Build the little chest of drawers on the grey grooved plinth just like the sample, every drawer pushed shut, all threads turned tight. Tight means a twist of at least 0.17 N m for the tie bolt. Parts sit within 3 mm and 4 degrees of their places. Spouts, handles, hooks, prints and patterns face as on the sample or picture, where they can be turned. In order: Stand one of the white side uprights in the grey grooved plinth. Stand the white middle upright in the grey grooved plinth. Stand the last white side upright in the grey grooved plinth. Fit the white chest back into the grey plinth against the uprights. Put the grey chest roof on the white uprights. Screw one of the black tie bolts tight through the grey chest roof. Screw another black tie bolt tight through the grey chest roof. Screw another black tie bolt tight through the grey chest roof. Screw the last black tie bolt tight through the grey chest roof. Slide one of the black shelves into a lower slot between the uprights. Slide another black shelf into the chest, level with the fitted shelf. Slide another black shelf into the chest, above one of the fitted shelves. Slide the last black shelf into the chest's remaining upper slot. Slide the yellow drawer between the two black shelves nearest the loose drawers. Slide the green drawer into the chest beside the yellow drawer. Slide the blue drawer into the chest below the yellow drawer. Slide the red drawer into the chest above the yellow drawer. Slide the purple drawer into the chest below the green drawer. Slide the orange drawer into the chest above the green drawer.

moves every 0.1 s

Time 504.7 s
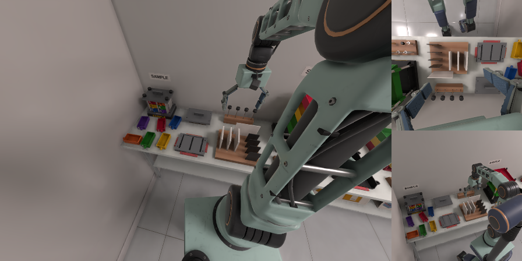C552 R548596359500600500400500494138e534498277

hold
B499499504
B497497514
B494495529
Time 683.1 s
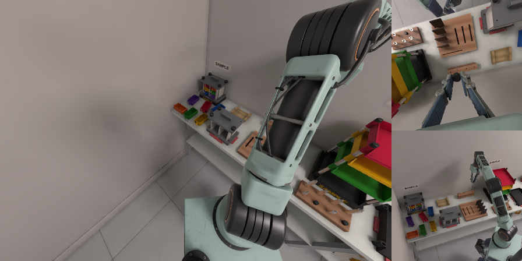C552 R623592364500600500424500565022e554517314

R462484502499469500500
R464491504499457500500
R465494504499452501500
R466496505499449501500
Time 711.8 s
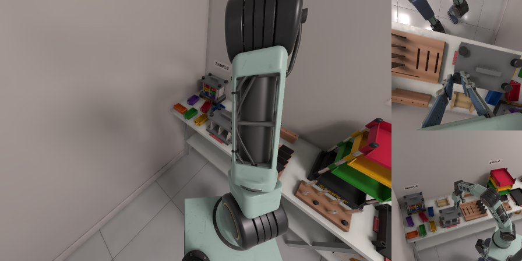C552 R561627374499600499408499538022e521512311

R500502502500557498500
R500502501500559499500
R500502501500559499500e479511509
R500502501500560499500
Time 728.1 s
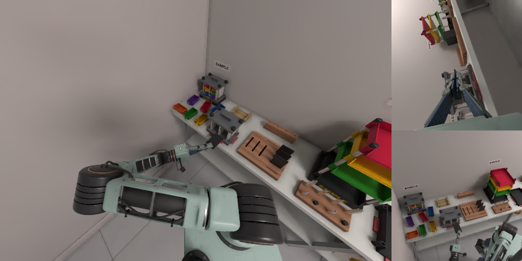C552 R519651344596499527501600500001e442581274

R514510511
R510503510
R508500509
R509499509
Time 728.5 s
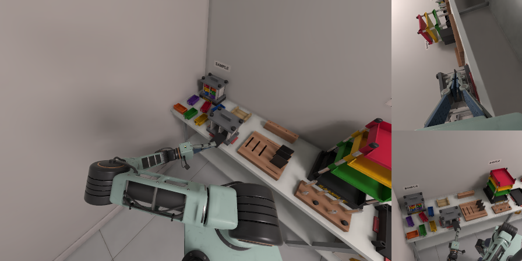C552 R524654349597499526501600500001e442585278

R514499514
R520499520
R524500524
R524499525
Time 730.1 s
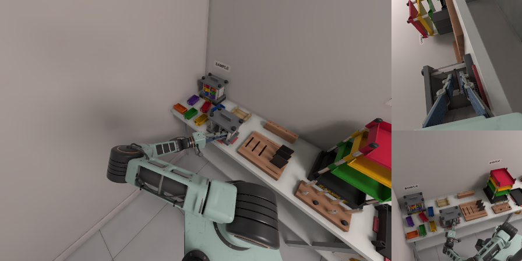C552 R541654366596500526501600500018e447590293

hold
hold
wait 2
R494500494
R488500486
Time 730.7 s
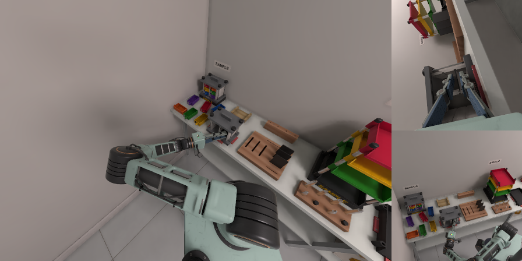C552 R539654364596500527501600500018e446590292

R481498475498500502500
R481494467495501505500
R492484466488501512500
R508477470482501518500
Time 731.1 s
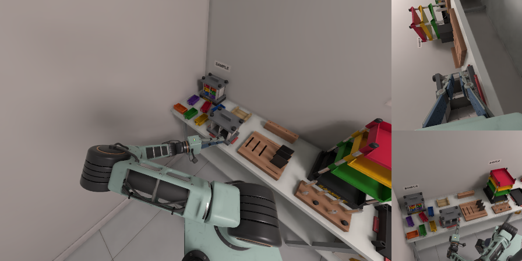C552 R534649351596515526488598487018e445575283

R517474471479501520500
R518474472479501520500
R519474472479501520500e553411500
R520475473480501520500e564420499
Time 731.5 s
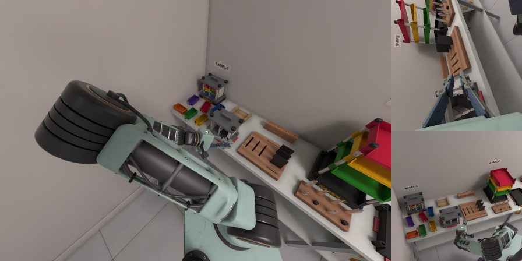C552 R541638339585550515460582458018e461534282

R525476474480501520500
R533478475479501520500
R540483478481501518500
R545487483483500515500
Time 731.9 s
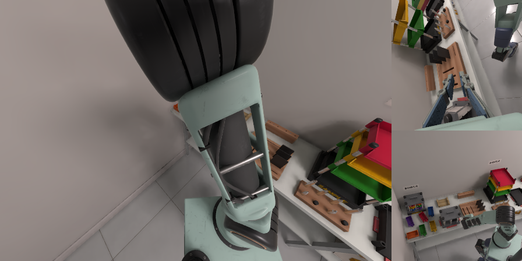C552 R556629329567574497440551439018e497506282

R548491487485500513500
R550494491487500511500
R550496493489500510500
R550497493489499510500
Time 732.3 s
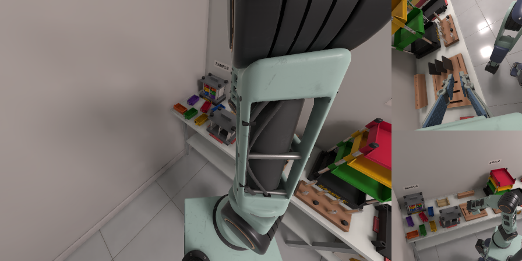C552 R577627325552583482432527432018e517501285

R551497493489499510500
R551497493489499510500
R545499493490499509500
R538503494491499507500
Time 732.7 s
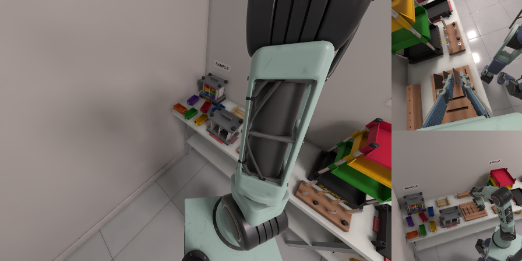C552 R597626322539587469430506429018e525504296

R524507496494499504500
R511511498
R502508499500500500500
R500503500
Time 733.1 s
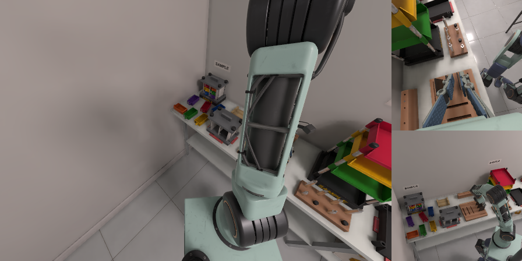C552 R602630321536587466430501428018e529508304

hold
hold
hold
R500506501
R500513501
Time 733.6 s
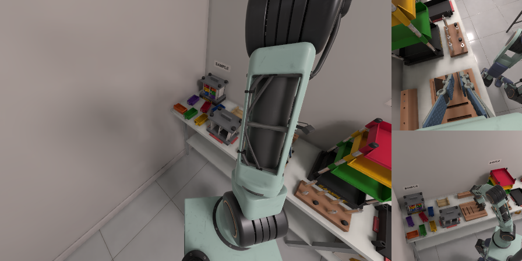C552 R602632322537587466430501428018e529508305

R500518501500499500500e496510516
R499520501e496511517
R499517501e499509513
R501513500e501506509
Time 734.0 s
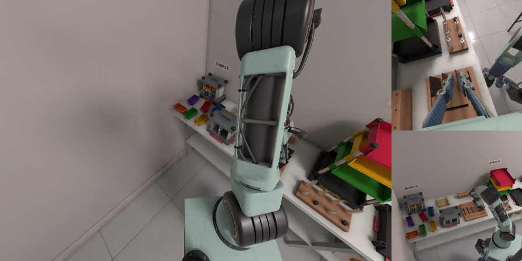C552 R602639322537586466431501428018e528512311

R500507500e501503505
Re500500501
hold
hold
R500500500500500499482
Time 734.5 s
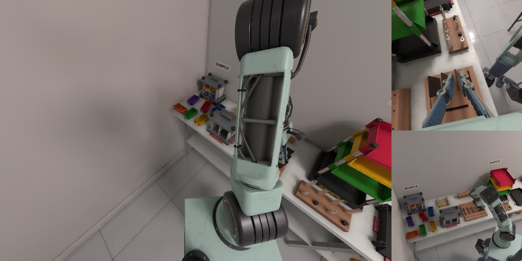C552 R602640322537587466431501428018e528513313

hold
R500500500500500500500
hold
hold
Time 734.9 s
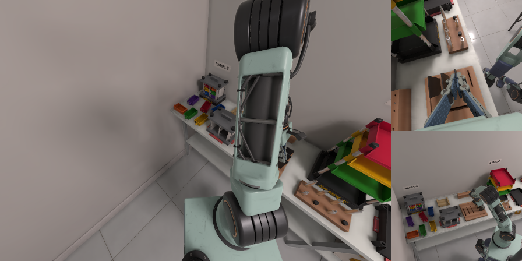C552 R602640322537586466431502428002e528513313

hold
R500495500
R500486500
R495477501501500499500
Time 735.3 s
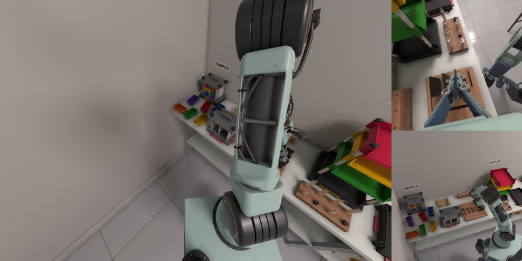C552 R601638321537586466431502428001e528512310

R487471502503500497500
R473475503506500494500
R458489505509501491500
R448499507510501489500
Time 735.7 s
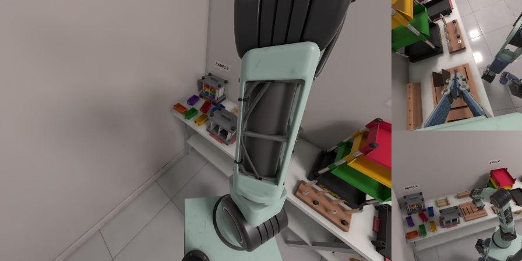C552 R591628323544586474431514429001e521504295

R445502508511500489500
R445502508511500489500
R445502508512500489500
R445502508512501489500
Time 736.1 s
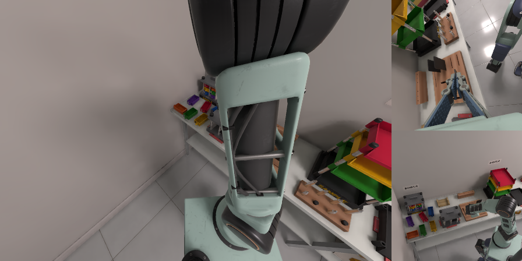C552 R567629326560579489437538433001e508503284

R446503509513501489500e455512486
R446505511514500488500
R447507515516500486500
R448510517518501483500
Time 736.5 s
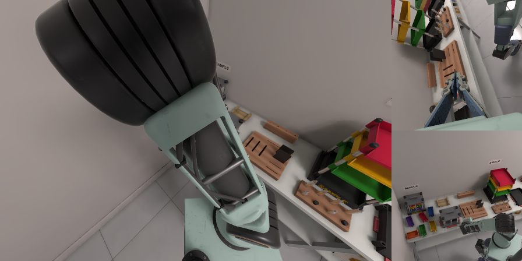C552 R545630331574567504447563444001e485511279

R450513519519501482500
R452515521521500481500
R453516523522500480500
R453517523522500479500e447588485
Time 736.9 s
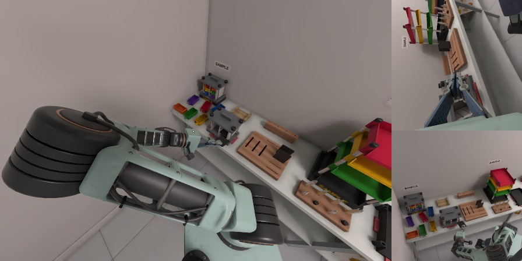C552 R524636340591538520469590468001e454541272

R456517522521500479500e460590489
R461516521519499481500
R469514519516499485500
R482513517511499490500
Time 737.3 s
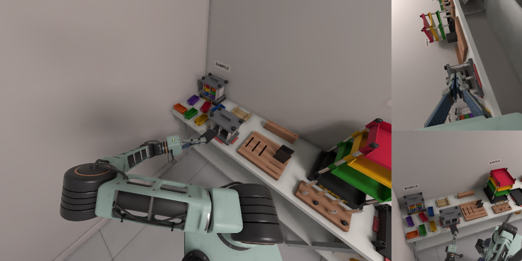C552 R507644349597505526496600495001e442576270

R495511514505500495500
R503507510
R503502505
hold
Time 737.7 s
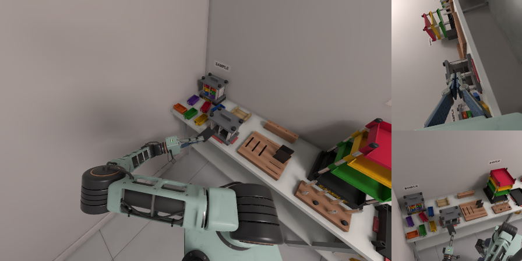C552 R506647353597499526501600500001e442584274

hold
hold
hold
R503506503
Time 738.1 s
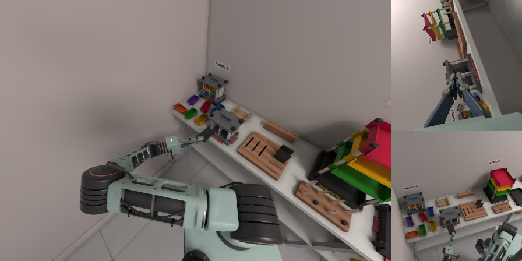C552 R506647353597499526501600500001e442584274

R507513506500499500500
R510516509
R512515512500499501500
R511509511
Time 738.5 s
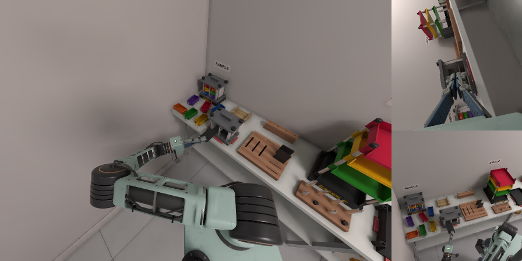C552 R511653357596500526500600500001e442589277

R510503509
R508500508
R509500510
R514500515
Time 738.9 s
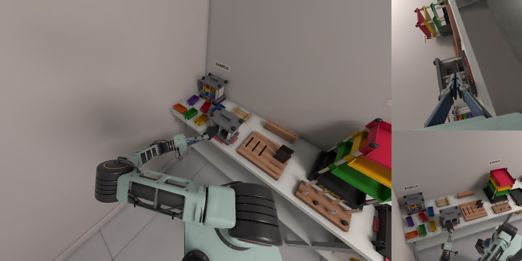C552 R515654362596500527500600500001e443590281

R520500520
R524500523
R524500524
R522500522
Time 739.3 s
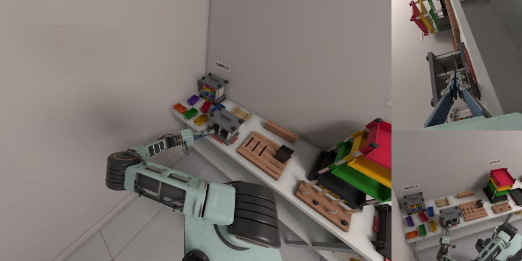C552 R525654371596500527500600500001e445593289

R519500518
R514499513
R510500509
R505500504
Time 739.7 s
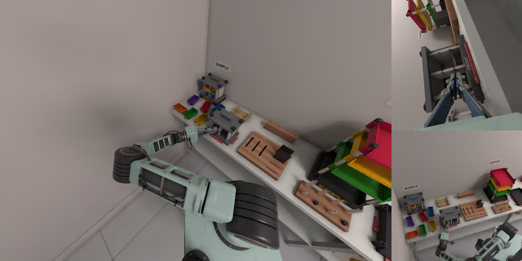C552 R530654377596500527500600500001e447594294

hold
hold
R501500500500500500512
hold
hold
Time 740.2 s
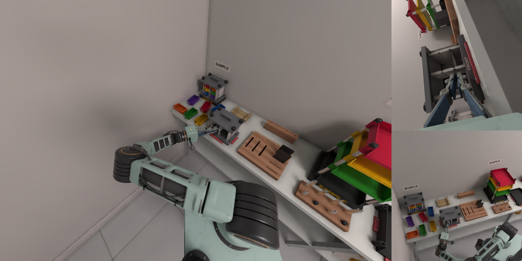C552 R530654377596500527500600500011e448594295

hold
hold
hold
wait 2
R494500494
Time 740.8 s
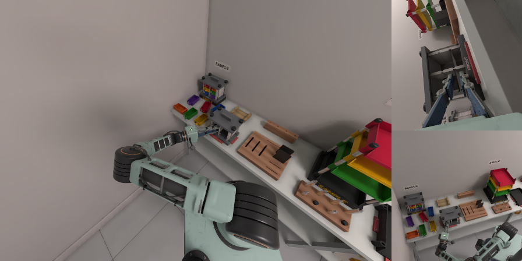C552 R530654377596500527500600500018e448594294

R488499486
R482497474498500502500
R483494466495500505500
R498486463489500511500
